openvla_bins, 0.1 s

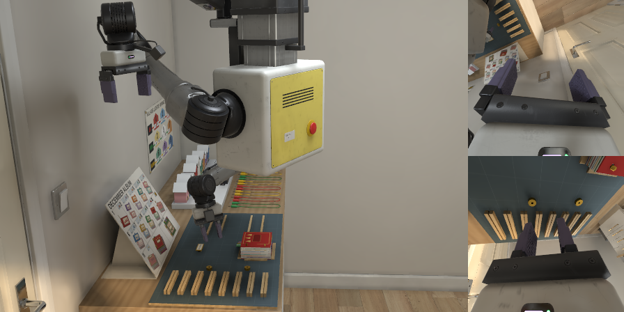R -72 268 1738, 21 98 7, 96 -22 18, 38. L -252 -148 1228, 7 96 26, -62 25 -74, 94. Base. Camera 855, -3 -96 -27

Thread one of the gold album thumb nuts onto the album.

126 137 128 130 94 128 103 128 128 128 128 128 128 255 128 128 128
